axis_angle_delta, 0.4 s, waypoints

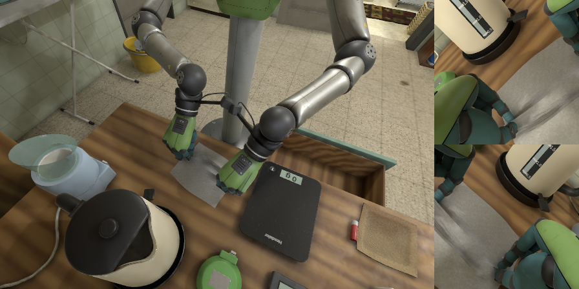R 655 6 876, -1 5 -100, 100 -7 -1, 0, tips 15 37 125, 17 51 125, 6 44 67, -10 40 59, -21 39 54. L 699 141 874, 0 -5 -100, -89 45 -2, 0, tips 16 -40 123, 16 -55 124, 7 -45 63, -10 -43 56, -22 -42 51. Camera 911 172 1388, -53 -16 -83, -33 94 2

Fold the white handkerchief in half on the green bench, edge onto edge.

right position: -0.1 -0.5 3.6; rotation: -0.34 -0.90 -0.28 0.6; thumb: 0.2 1.5 -0.5; index: 0.2 -1.3 -0.5; middle: 0.0 0.0 -0.3; ring: 0.0 0.1 -0.2; little: 0.0 0.1 -0.2
left position: -0.1 0.0 3.6; rotation: 0.13 0.85 0.51 0.5; thumb: 0.0 -0.6 -0.2; index: 0.1 0.4 -0.2; middle: 0.0 0.0 0.0; ring: 0.0 0.1 0.0; little: 0.0 0.0 0.0
